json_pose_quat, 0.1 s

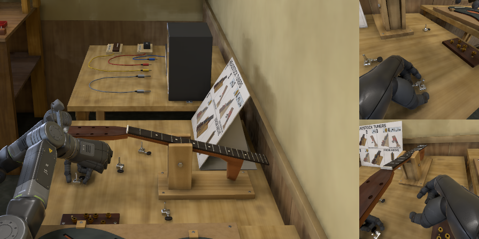R 490 -104 166, 17 67 -72, 97 -25 0, 21, tips 15 22 125, 15 72 125, 7 44 74, -10 40 66, -21 39 60. L 452 72 14, -28 -61 -74, -90 44 -2, 21, tips 16 -21 124, 15 -72 126, 7 -43 70, -10 -41 61, -22 -40 55. Base. Camera 295 -1468 865, 28 88 -39, 96 -30 2
{"right": {"position": [0.490, -0.104, 0.166], "rotation": [0.231, -0.732, -0.569, -0.295], "gripper": 0.021, "thumb": [0.015, 0.022, 0.125], "index": [0.015, 0.072, 0.125], "middle": [0.007, 0.044, 0.074], "ring": [-0.010, 0.040, 0.066], "little": [-0.021, 0.039, 0.060]}, "left": {"position": [0.452, 0.072, 0.014], "rotation": [0.301, 0.492, -0.792, 0.200], "gripper": 0.021, "thumb": [0.016, -0.021, 0.124], "index": [0.015, -0.072, 0.126], "middle": [0.007, -0.043, 0.070], "ring": [-0.010, -0.041, 0.061], "little": [-0.022, -0.040, 0.055]}, "base": [0.000, 0.000, 0.000]}

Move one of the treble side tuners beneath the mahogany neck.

{"right": {"rotation": [0.230, -0.733, -0.568, -0.295]}, "left": {"position": [0.455, 0.076, 0.024], "rotation": [0.300, 0.492, -0.792, 0.201], "gripper": 0.023, "thumb": [0.014, -0.019, 0.124], "middle": [0.006, -0.044, 0.074], "ring": [-0.010, -0.040, 0.066], "little": [-0.022, -0.040, 0.058]}}
